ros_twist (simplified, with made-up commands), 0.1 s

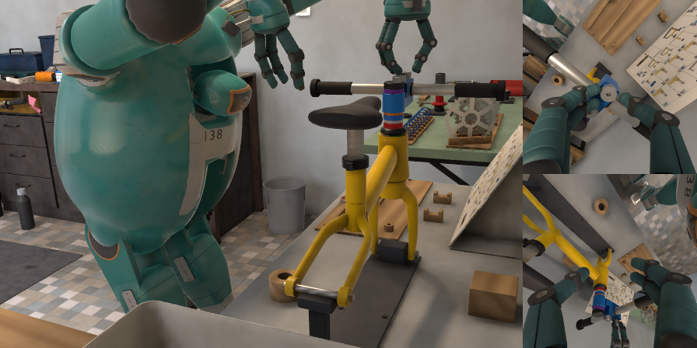R 318 -49 392, 16 22 -96, -81 59 0, 58, tips 0 -38 145, 12 37 147, -12 37 147. L 470 173 388, -1 0 -100, 75 66 -1, 27, tips 0 23 145, 12 -21 146, -12 -22 146. Base. Camera 743 -920 522, -47 83 -30, 88 47 -6

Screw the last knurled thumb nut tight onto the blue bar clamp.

right_twist: {linear: {x: 0.000, y: 0.000, z: 0.000}, angular: {x: 0.00, y: 0.00, z: 0.00}}
right_gripper: {position: 0.058}
right_thumb: {thumb_x: 0.000, thumb_y: 0.000, thumb_z: 0.000}
right_index: {index_x: 0.000, index_y: 0.000, index_z: 0.000}
right_middle: {middle_x: 0.000, middle_y: 0.000, middle_z: 0.000}
left_twist: {linear: {x: -0.001, y: 0.003, z: -0.003}, angular: {x: 0.00, y: 0.00, z: 2.11}}
left_gripper: {position: 0.027}
left_thumb: {thumb_x: 0.000, thumb_y: 0.000, thumb_z: 0.000}
left_index: {index_x: 0.000, index_y: 0.000, index_z: 0.000}
left_middle: {middle_x: 0.000, middle_y: 0.010, middle_z: 0.000}
cmd_vel: {linear: {x: 0.000, y: 0.000}, angular: {z: 0.00}}
